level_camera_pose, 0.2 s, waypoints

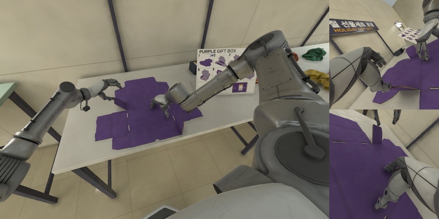R -31 572 538, -2 100 3, -73 -4 68, 104, tips 9 -11 132, 25 113 135, 6 115 135, -11 113 132. L -286 478 600, 44 76 49, -52 65 -55, 62, tips 12 -13 134, 25 -91 135, 7 -91 135, -11 -92 131. Base. Head -27 46. Camera 1388, 0 72 70, 100 0 0
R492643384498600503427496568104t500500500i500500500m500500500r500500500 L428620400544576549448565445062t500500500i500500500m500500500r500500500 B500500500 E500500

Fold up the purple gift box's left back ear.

R492647384498600501427498568093t501508502i500499501m503503500 L427621400545574549449567446050t502488499 E501500
